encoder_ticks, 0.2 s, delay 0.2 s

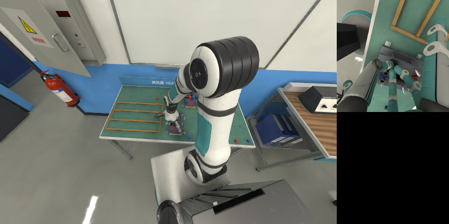R joints -6 13 138 1 29 56, 407 37 110, 0 0 -100, 63 -77 0, 6, tips 0 -11 146, 110 -36 132, 7 8 146, -7 8 146, -111 -36 131. Torso joints 693. Base. Camera 9 168 828, 56 -16 -82, -27 -96 0
1982,2194,3616,2054,2378,2685,6,0,-11,146,110,-36,132,7,8,146,-7,8,146,-111,-36,131,693,0,0,2048

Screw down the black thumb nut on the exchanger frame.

1982,2209,3620,2045,2362,3248,11,0,-14,148,113,-37,128,3,13,147,-9,11,148,-114,-37,128,692,0,0,2048
